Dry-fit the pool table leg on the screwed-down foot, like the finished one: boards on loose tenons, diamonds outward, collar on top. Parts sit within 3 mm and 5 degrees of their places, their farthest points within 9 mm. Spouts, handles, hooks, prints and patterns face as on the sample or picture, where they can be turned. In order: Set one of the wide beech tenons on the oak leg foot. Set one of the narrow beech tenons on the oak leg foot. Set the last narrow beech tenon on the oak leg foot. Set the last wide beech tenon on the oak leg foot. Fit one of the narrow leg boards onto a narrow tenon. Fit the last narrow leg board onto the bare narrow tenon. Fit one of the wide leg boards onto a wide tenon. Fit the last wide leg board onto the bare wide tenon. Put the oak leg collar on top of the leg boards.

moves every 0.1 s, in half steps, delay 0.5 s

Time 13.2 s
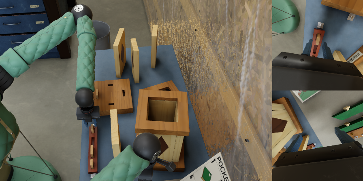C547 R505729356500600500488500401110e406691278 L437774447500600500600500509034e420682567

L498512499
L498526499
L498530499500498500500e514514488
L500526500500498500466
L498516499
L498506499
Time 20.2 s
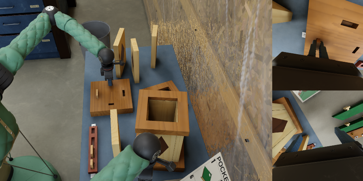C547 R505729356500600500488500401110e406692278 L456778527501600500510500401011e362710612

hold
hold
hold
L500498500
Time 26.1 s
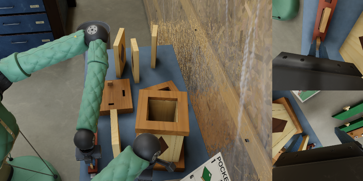C547 R505729355500600500488500401110e406691278 L442781397499600500599500510011e445679514

L498416512500522500500e485474523
L498420527500530500500e483482535
L498440541500534500500e483494547
L500466554500536500500e485510556
L501486565500536500500e484520560
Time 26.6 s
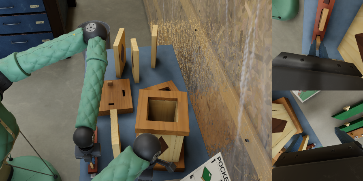C547 R505729355500600500488500401110e406691278 L442776397500600500600500508011e444676515

L501498573500536500500e481524569
L501500580500536500500e477528577
L500502588502536501500e471530581
L504504591502536501500e467530582
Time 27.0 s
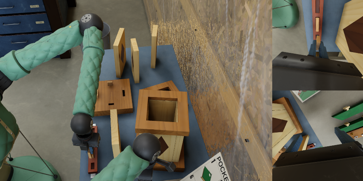C547 R505729355500600500488500401110e406691278 L442761404500600500599500485011e440670523

L507504592500536500500e462532583
L510504591500536500500e459532580
L514502592501536498500e456534576
L518502591502536499500e454534576
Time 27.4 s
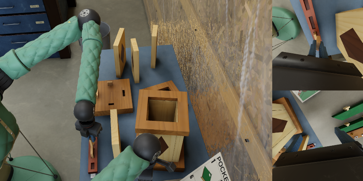C547 R505729355500600500488500401110e406691278 L443761422500600500590500456011e432675544

L520502592502536501500e453536571
L522502592500536500500e448534568
L524500593500536500500e447532563
L526500594501536498500e446532559
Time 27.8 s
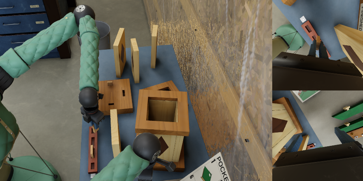C547 R505729356500600500488500401110e406691278 L445762440500600500576500435011e425679559

L528500592501536498500e449530551
L529502588502538501500e452528548
L525506577502536501500e465528533
L521512563502532499500e473524525
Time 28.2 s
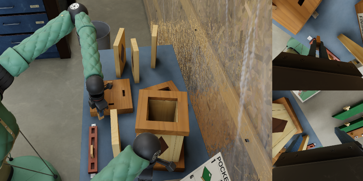C547 R505729356500600500488500401110e406691278 L451763463500600500553500415011e409687580

L514516542501526498500
L509518526500522500500
L503516511500516500500
L499512504500510500500
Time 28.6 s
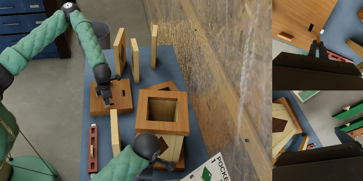C547 R505728356500600500488500401110e406692278 L456764480500600500531500405011e399692590

hold
hold
hold
hold
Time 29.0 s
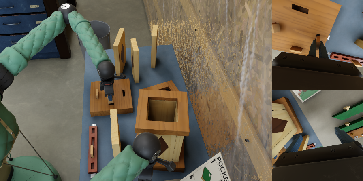C547 R505729356500600500488500401110e406691278 L459769489500600500512500401011e393697595

hold
L497496495
L498496493
hold
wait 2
